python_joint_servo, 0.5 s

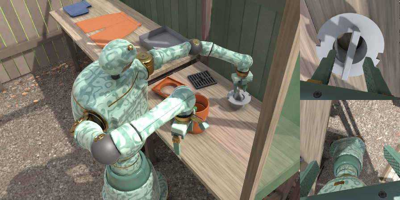R joints 134 31 -100 97 -98 117 -155, 442 -131 436, 0 0 -100, 0 -100 0, 110. L joints 94 62 -109 53 127 -84 -42, 502 585 124, 0 0 -100, 82 57 0, 47. Torso joints 321. Base. Camera 710 -743 1250, -40 63 -67, 88 46 -10
right.servo_j([2.334, 0.545, -1.747, 1.700, -1.707, 2.048, -2.697])
right.gripper.move(0.110)
left.servo_j([1.641, 1.081, -1.910, 0.919, 2.218, -1.472, -0.735])
left.gripper.move(0.047)
torso.move(0.321)
base.move(0.000, 0.000, 0.000)

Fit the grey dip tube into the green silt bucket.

right.servo_j([2.334, 0.544, -1.747, 1.697, -1.707, 2.048, -2.698])
left.servo_j([1.587, 1.053, -1.897, 0.873, 2.221, -1.435, -0.777])
left.gripper.move(0.000)
